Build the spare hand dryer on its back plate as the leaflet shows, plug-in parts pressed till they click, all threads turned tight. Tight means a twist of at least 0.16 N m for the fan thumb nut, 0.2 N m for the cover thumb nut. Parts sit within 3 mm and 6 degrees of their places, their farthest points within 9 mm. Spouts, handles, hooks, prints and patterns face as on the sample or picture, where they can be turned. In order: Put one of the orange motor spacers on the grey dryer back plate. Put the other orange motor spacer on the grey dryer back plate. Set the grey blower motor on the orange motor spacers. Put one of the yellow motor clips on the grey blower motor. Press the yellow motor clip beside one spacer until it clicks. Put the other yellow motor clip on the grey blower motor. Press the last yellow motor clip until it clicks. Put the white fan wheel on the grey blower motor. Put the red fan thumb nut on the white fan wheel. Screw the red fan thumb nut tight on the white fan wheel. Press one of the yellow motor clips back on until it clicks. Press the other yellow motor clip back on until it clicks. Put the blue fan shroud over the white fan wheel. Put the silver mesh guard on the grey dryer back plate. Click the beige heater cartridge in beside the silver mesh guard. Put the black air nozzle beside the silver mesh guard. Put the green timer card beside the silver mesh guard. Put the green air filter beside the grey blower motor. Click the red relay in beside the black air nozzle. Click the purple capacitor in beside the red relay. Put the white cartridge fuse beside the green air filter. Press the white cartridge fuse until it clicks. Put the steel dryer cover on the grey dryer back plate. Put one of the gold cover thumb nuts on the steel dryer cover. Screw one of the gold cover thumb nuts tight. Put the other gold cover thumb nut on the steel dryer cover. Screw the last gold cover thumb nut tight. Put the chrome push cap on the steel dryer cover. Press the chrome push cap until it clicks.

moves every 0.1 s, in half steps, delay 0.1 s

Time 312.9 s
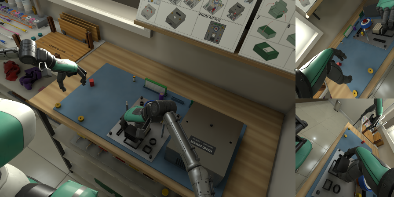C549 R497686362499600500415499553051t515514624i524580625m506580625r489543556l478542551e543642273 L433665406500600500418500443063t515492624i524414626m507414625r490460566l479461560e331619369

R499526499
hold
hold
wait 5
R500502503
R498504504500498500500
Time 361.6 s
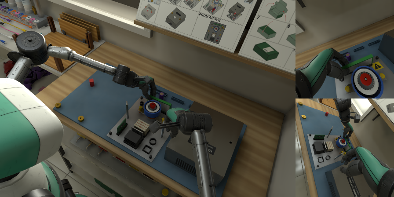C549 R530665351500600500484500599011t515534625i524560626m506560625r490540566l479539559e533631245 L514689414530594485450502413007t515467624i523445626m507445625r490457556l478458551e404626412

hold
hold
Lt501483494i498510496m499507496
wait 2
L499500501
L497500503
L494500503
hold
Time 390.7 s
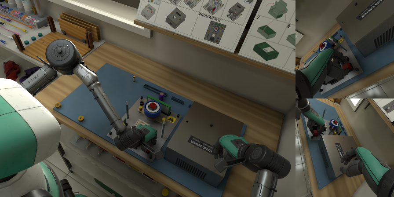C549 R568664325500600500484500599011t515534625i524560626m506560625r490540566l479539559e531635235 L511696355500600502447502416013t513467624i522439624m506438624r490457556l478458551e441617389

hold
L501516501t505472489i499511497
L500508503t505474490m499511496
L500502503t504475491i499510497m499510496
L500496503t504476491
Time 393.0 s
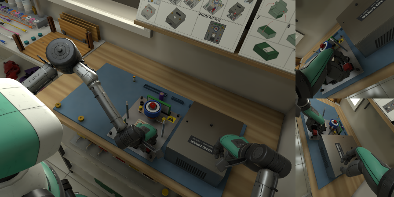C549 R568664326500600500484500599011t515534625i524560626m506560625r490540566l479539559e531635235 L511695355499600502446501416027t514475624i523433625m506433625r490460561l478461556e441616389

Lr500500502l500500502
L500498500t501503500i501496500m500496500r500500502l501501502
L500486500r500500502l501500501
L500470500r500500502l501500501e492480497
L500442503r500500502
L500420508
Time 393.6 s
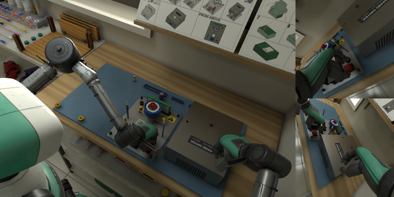C549 R568665326500600500484500599011t515534625i524560626m506560625r490540566l479539559e531636235 L511691355500600502446501416033t515477624i524429625m506429625r490460565l479461559e439613389

L508412531499504501500
L515422560499508501500
L522442587500512500500e451490533
L524460601499514499500e451500535
L527474607499514499500e458510534
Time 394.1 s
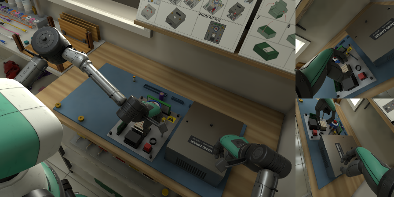C549 R568664326500600500484500599011t515534625i524560626m506560625r490540566l479539559e531635235 L514672369499600501441501419033t515478624i524429625m506429625r490460566l479461560e428609396

L528486608500516500500e467520532
L528500608500516500500e474524528
L527514607499514499500e478530526
L527528604499514499500e488536522
L524540601499514499500e498538518
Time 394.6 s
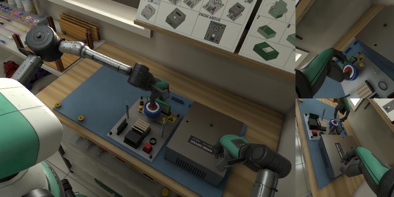C549 R568664326500600500484500599011t515534625i524560626m506560625r490540566l479539559e531635235 L521671397499600500431499428033t515478624i524429625m506429625r490460566l479461560e422616403

L524550598500514497500
L524550593500512497500
L519554581500510500500
L518546566501510499500
L512540539
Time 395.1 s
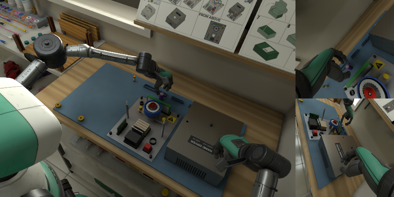C549 R568665326500600500484500599011t515534625i524560626m506560625r490540566l479539559e531635235 L527684421499600499423499436033t515478624i524429625m506429625r490460566l479461560e424627405

L505532514
hold
L500504497
hold
hold
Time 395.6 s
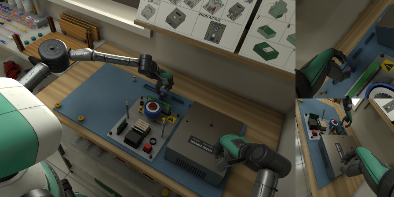C549 R568664326500600500484500599011t515534625i524560626m506560625r490540566l479539559e531635235 L528689425500600500422500437033t515478624i524429625m506429625r490460566l479461560e424629406

hold
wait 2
L496506498
L493512498
L493520498e497502503
L496522498499500499500e497504503
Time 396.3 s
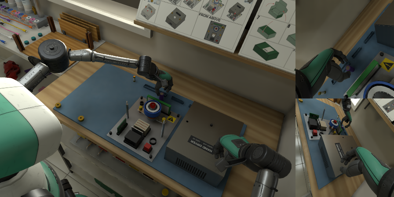C549 R568664326500600500484500599011t515534625i524560626m506560625r490540566l479539559e531635235 L527691425500600500422500437033t515478624i524429625m506429625r490460566l479461560e424629406

L499520499e499504501
L499514501
L500508500
hold
hold
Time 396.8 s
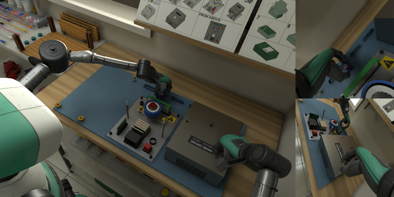C549 R568664326500600500484500599011t515534625i524560626m506560625r490540566l479539559e531635235 L527695425500600500422500438033t515478624i524429625m506429625r490460566l479461560e424630406

Lt500498500i500502500m500502500
Lt500496500i500504500m500504500
hold
Lt500496500i500504500m500504500
Li500504500m500504500
Lt499497500m500504500
Lt499497500i500504500m500504500
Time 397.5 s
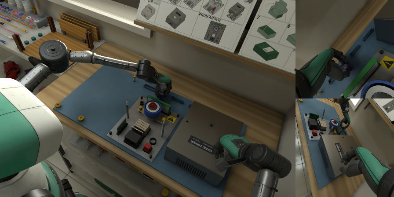C549 R568665326500600500484500599011t515534625i524560626m506560625r490540566l479539559e531635235 L527695424500600500422500438022t516473624i524435625m506435625r490460566l479461560e424630406

Lt500497500i500504500m500504500
Lt500497500m500504500
Lt500501500i499504500m500505500
Lt501500500i499500500m501500500
Lt501494499i499502500m500502499l500500499
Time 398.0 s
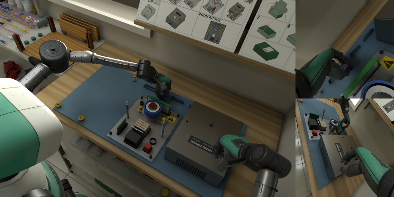C549 R568664326500600500484500599011t515534625i524560626m506560625r490540566l479539559e531635235 L527695424500600500422500438017t515472624i524439625m506439626r490460566l479461560e424630406

Lt501487497i499503499m500503498r500500497l500500497
Lt501485496i499506498m499506497
Lr500500497
Lt501487496i499508497m500507497r500500497l501499498
Li499507498r500500497l501499498
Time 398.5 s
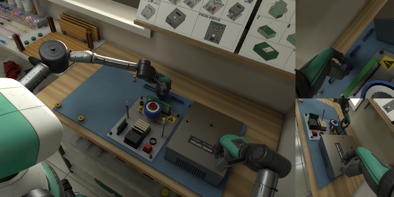C549 R568665326500600500484500599011t515534625i524560626m506560625r490540566l479539559e531635235 L527695424500600500422500438014t515469624i523439625m506439625r490460563l479461557e424630406

Lt500487496l501499498
Lr500500497l500500498
L499498499
L499488499r500499497l500500498
L500474500
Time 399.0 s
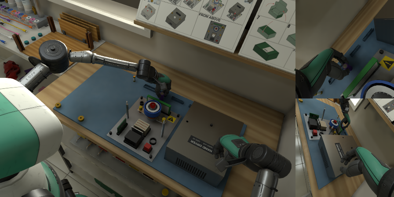C549 R568665326500600500484500599011t515534625i524560626m506560625r490540566l479539559e531635235 L527695424500600500422500438014t515469624i524439625m507439625r491460559l479460554e424630406

L500448500
L499428496r499499499l500499499
L495416477500492500500
L491416456499482501500e499450487
L488432435501472501500t501487496r500499499l500499499
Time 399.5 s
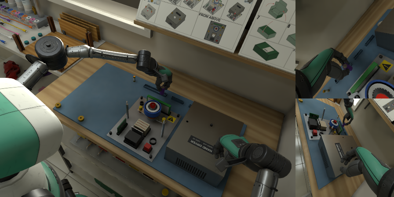C549 R568664326500600500484500599011t515534625i524560626m506560625r490540566l479539559e531635235 L526679421501600499425500434014t515469624i524439625m507439625r490459557l478459552e422622405

L484450419501466501500
L483466412500464503500
L483476412500464503500
L484490410500462503500e533470466
L484500410500462500500e536472463
